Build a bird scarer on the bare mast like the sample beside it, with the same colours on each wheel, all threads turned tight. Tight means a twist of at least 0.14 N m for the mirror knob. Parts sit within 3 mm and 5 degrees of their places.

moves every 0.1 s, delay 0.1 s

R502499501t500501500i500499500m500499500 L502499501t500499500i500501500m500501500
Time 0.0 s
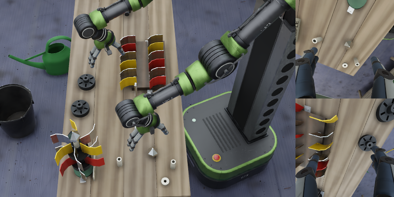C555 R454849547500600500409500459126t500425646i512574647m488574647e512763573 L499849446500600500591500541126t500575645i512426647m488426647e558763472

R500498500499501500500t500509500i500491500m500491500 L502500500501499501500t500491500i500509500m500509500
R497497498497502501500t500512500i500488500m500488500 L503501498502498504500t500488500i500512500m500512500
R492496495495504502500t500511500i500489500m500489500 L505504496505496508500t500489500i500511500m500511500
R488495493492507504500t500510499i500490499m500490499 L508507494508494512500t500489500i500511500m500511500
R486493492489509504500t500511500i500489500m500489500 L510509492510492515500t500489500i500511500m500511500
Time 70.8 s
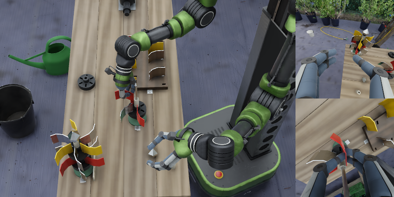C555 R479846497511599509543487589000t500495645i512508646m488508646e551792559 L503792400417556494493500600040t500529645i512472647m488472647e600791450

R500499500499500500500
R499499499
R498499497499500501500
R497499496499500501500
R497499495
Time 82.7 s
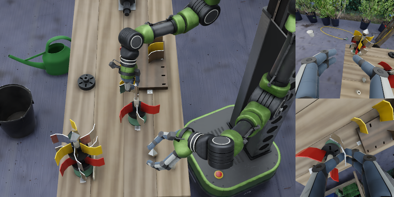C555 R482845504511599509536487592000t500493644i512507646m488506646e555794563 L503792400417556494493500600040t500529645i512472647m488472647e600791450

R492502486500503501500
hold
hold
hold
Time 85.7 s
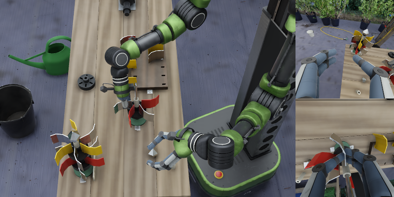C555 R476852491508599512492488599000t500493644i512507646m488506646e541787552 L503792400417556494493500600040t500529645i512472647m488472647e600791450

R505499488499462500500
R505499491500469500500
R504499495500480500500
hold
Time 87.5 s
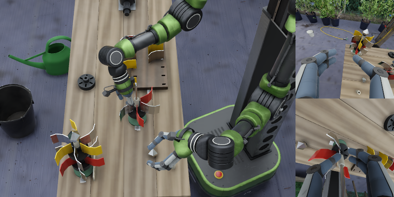C555 R476842489501599514447489584019t500481645i512518646m488518647e536784548 L503792400417556494493500600040t500529645i512472647m488472647e600791450

R490487556500515500500
R493494559500514501500
R496501560500512501500
R499506561500511500500
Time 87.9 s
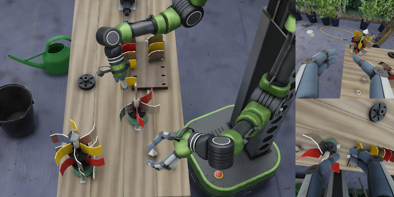C555 R472836506503599513462489592023t500479646i512520646m488520647e539788556 L503792400417556494493500600040t500529645i512472647m488472647e600791450

R501509562500510500500
R503512562500509500500
R504514562501509500500
R506516561501508500500
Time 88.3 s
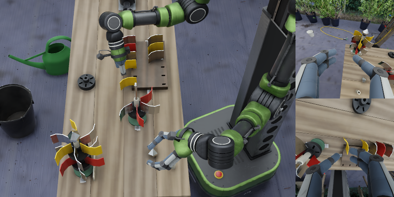C555 R471839526504599512473489596023t500479646i512520646m488520647e545792565 L503792400417556494493500600040t500529645i512472647m488472647e600791450

R506518561501508500500
R507519560500507501500
R508521561500507501500
R509522561500507501500
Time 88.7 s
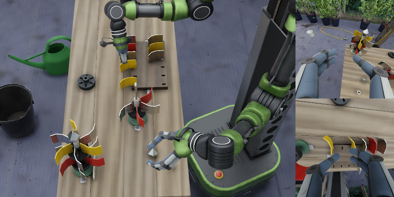C555 R473844545506599512482489598023t500479646i512520646m488520647e552794571 L503792400417556494493500600040t500529645i512472647m488472647e600791450

R510523562501506500500
R510524561501506500500
R510523558501506500500
R509521552501505500500
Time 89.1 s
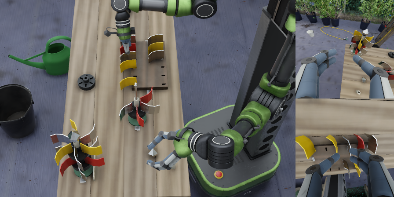C555 R476852565506599511490489599023t500479646i512520646m488520647e557795575 L503792400417556494493500600040t500529645i512472647m488472647e600791450

R507516540501504500500
R506512529
hold
R502503508
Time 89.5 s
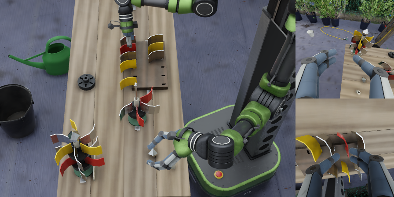C555 R478858580507599511495489599023t500479646i512520646m488520647e559795577 L503792400417556494493500600040t500529645i512472647m488472647e600791450

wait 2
R501499500
hold
R501501500t500506500i500496501m500495500
R501504500499501500500
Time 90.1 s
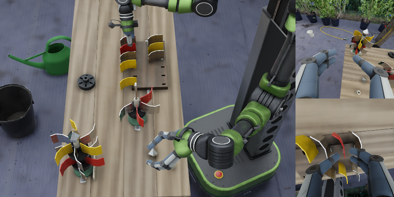C555 R478859582507599512495488599023t500479646i512520646m488520647e559795577 L503792400417556494493500600040t500529645i512472647m488472647e600791450

R501510500t500506500i500495500m500495500
R501515500t500506500i500494500m500494500
R501518500500501501500t500506500i500494500m500495500
R501516501t500506500i500494500m500494500
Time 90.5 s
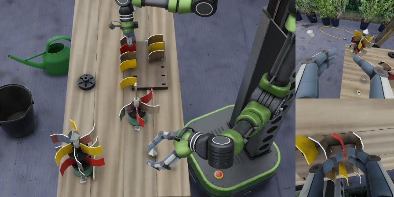C555 R479861582507599511496489599013t500485646i512516647m488515647e559795578 L503792400417556494493500600040t500529645i512472647m488472647e600791450

R501511501t500506500i500494500m500494500
R501506501t500505500i500494500m500494500
Rt500502499i500499499m500499499
R501501500t500511494i500492496m500491496
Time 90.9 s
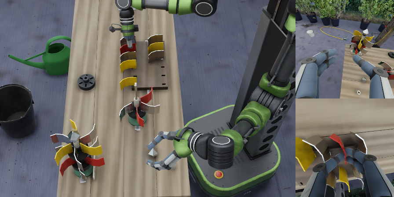C555 R479866582506599511496489599000t500492646i512509647m488509647e558795578 L503792400417556494493500600040t500529645i512472647m488472647e600791450

Rt500521487i500484491m500484491
Rt500526483i500478488m500478488
R501499500
R501495500t500524485
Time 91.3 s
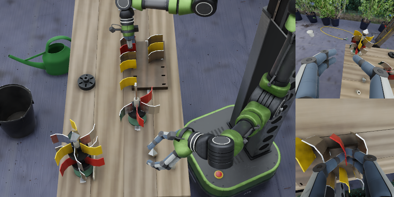C555 R479866582506599511496489599000t500494644i512508646m488508646e558795578 L503792400417556494493500600040t500529645i512472647m488472647e600791450

R501490500
R501481500
R500471499500501500500
R500462496501503500500
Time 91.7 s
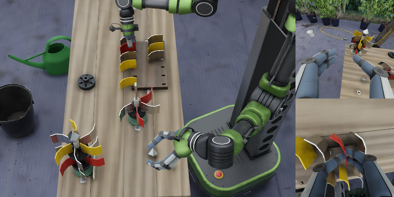C555 R479864582506599511496489599000t500495644i512508646m488508646e559795577 L503792400417556494493500600040t500529645i512472647m488472647e600791450

R499455491502505499500
R499454485503507499500
R498456478503509499500
R499463470502511500500
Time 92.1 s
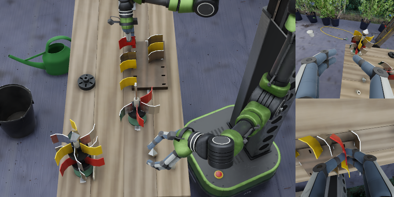C555 R478850579507599513501487599000t500495644i512508646m488508646e560795577 L503792400417556494493500600040t500529645i512472647m488472647e600791450

R499470463501512500500
R500479455500512500500
R500486449500512500500
R501493444499511501500
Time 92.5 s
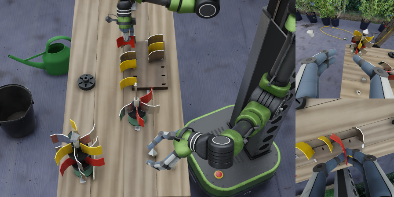C555 R477840568509599514513485598000t500495644i512508646m488508646e560795575 L503792400417556494493500600040t500529645i512472647m488472647e600791450

R502498441499510501500
R502502440499510501500
R502505440498509501500
R502507440498509501500
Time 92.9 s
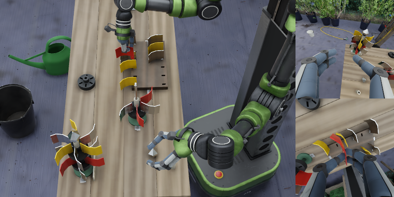C555 R478839549510599513525485596000t500495644i512508646m488508646e560795573 L503792400417556494493500600040t500529645i512472647m488472647e600791450

R502508440498508501500
R502508439498508501500
R503508439498508501500t500523486m500478488
R503508439499507501500
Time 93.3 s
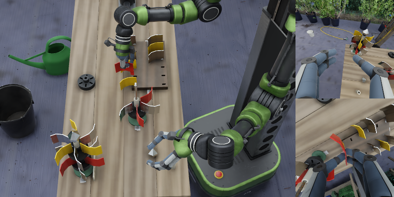C555 R478841529511599511534486593000t500495644i512508646m488508646e558795569 L503792400417556494493500600040t500529645i512472647m488472647e600791450

R503508439499507500500
R503507443499506500500
R502506448499506500500
R502504460
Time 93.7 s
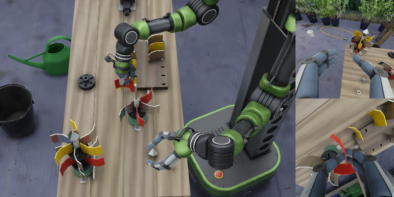C555 R478844509512599509542487590000t500495644i512508646m488508646e554794564 L503792400417556494493500600040t500529645i512472647m488472647e600791450

R502503473499503500500
R501501486
hold
R501499499
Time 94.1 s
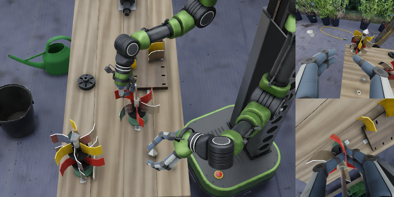C555 R479846498512599508545487588000t500495644i512508646m488508646e551792559 L503792400417556494493500600040t500529645i512472647m488472647e600791450

hold
hold
R500499500500500501500
R499500497501500502500
R499500495501500503500
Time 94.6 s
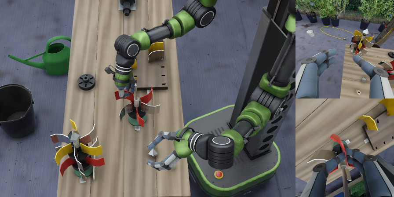C555 R479845498512599508545487588000t500495644i512508646m488508646e551792559 L503792400417556494493500600040t500529645i512472647m488472647e600791450

R499500494502500503500
R499500495501500503500
R499501497501500502500
R500503500
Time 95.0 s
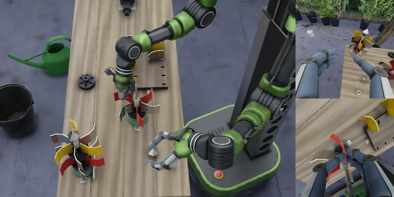C555 R478846496509599510546487588000t500495644i512508646m488508646e551792558 L503792400417556494493500600040t500529645i512472647m488472647e600791450

R500504501
R500505501
R500506501
R501505501t500522487
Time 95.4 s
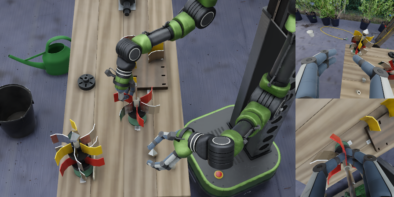C555 R478847495508599510546487588000t500495644i512508646m488508646e551792558 L503792400417556494493500600040t500529645i512472647m488472647e600791450

R501499501
hold
hold
hold
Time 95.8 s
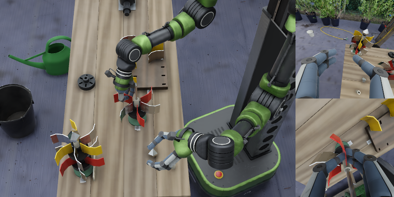C555 R478848495508599510546487588000t500495644i512508646m488508646e550792558 L503792400417556494493500600040t500529645i512472647m488472647e600791450

hold
hold
R501496502
R501493502
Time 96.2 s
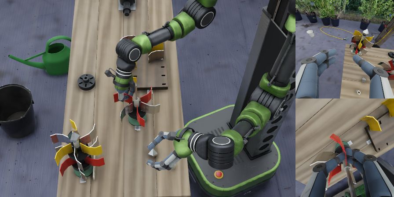C555 R478847495508599510546487588000t500495644i512508646m488508646e550792557 L503792400417556494493500600040t500529645i512472647m488472647e600791450

hold
R501496501
hold
hold
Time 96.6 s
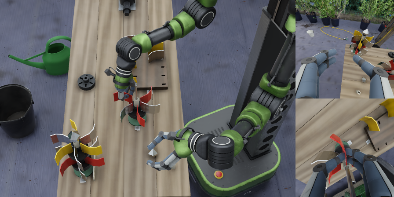C555 R478846495508599510546487588000t500495644i512508646m488508646e551792558 L503792400417556494493500600040t500529645i512472647m488472647e600791450

R500500500500499500500
R500501500500497500500
R500502500500496500500
R500504501i500478488m500477487
R501505501
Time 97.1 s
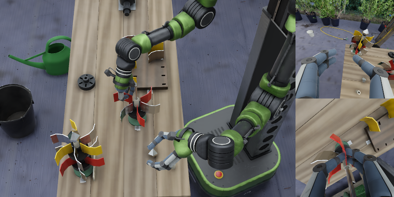C555 R478846495508599511544487589000t500495644i512508646m488508646e550792557 L503792400417556494493500600040t500529645i512472647m488472647e600791450

R501506501
R501505501
hold
hold
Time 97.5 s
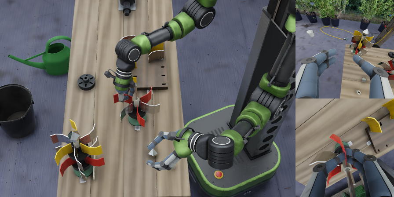C555 R478848495508599511543487590000t500495644i512508646m488508646e550792557 L503792400417556494493500600040t500529645i512472647m488472647e600791450

hold
hold
R501504501
R501509501500499500500
R500510498500492500500
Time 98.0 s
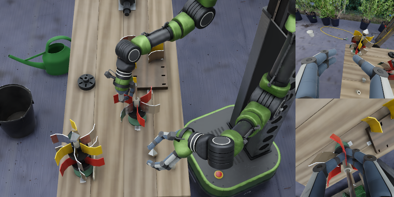C555 R478848495508599511543487590000t500495644i512508646m488508646e550792557 L503792400417556494493500600040t500529645i512472647m488472647e600791450

R499507495500484500500
R498503492500473500500
R499501489500465500500
R500500486499458500500
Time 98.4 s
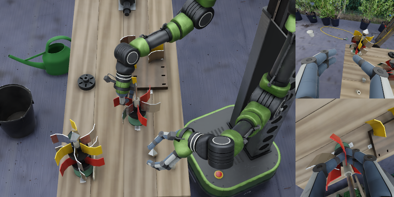C555 R477851494506599512529487595000t500495644i512508646m488508646e548791556 L503792400417556494493500600040t500529645i512472647m488472647e600791450

R501500485499454500500
R503500485499454500500
R504500486499456500500
R506500489500462500500
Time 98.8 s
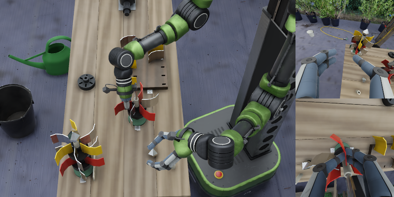C555 R477851489500599513481487597000t500495644i512508646m488508646e543788551 L503792400417556494493500600040t500529645i512472647m488472647e600791450

R506499491500469499500t500521488
R504499495500480499500
hold
hold
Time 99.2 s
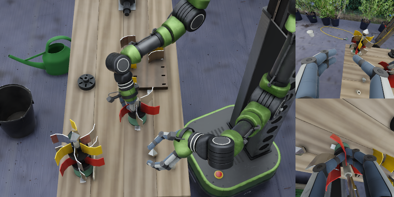C555 R479851485495599512447487584000t500494644i512508646m488507646e539785547 L503792400417556494493500600040t500529645i512472647m488472647e600791450

hold
hold
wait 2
R501500501t500511495i500488495m500488495
Rt500501500i500499500m500499500
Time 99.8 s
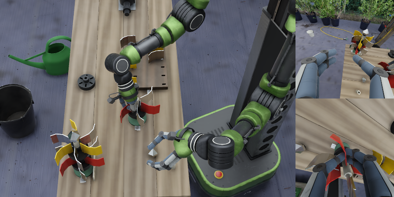C555 R479851485495599512444487582000t500494644i512508646m488507646e539785547 L503792400417556494493500600040t500529645i512472647m488472647e600791450

R501496501t500499500i500501500m500501500
R501490502t500498500i500503500m500503500
R499481503500501500500t500497499i500503499m500503499
R496473506500503500500t500491500i500508500m500508500
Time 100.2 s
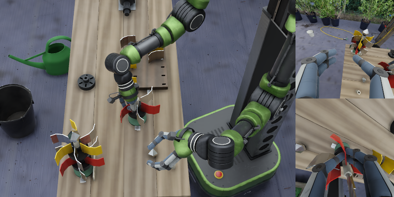C555 R479851485495599512444487582001t500492645i512510647m488510647e539785547 L503792400417556494493500600040t500529645i512472647m488472647e600791450

R491470514500507500500t500488500i500510500m500510500
R487470524500511499500t500490501i500507501m500508501
R486476536500514499500i500504500
R486482545501516499500
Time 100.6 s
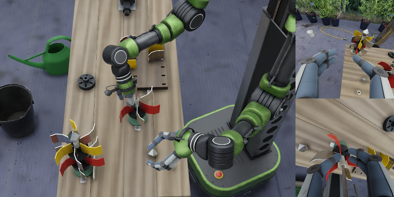C555 R476842488496599512449487585020t500481645i512518647m488518646e539786549 L503792400417556494493500600040t500529645i512472647m488472647e600791450

R488491554501516499500
R491497559501515498500
R495503562501513498500
R498508562500512499500
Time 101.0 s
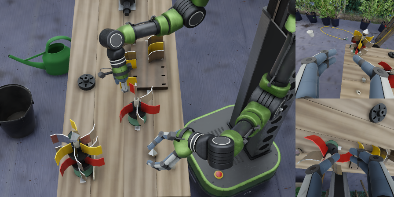C555 R472838504500599513465488593023t500480645i512520646m488520647e541789556 L503792400417556494493500600040t500529645i512472647m488472647e600791450

R501512562500511499500
R504515563500510499500
R506518564501509499500
R507520565501509499500
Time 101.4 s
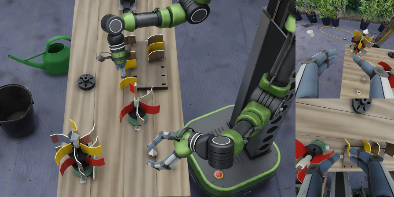C555 R472841524503599513477489597023t500480645i512520646m488520647e547792565 L503792400417556494493500600040t500529645i512472647m488472647e600791450

R508522565501508499500
R509523563500508500500
R511524560500507500500
R512524557500506500500
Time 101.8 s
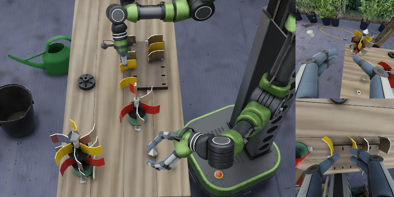C555 R474848545506599512486488598023t500480645i512520646m488520647e553794571 L503792400417556494493500600040t500529645i512472647m488472647e600791450

R512522553500505500500
R511520547500504500500
R509516536500504500500
R507512525
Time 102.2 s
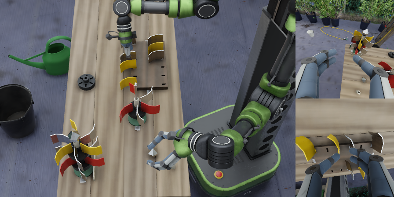C555 R477855561506599511492489599023t500480645i512520646m488520647e559795575 L503792400417556494493500600040t500529645i512472647m488472647e600791450

R504506514
hold
hold
R501500501
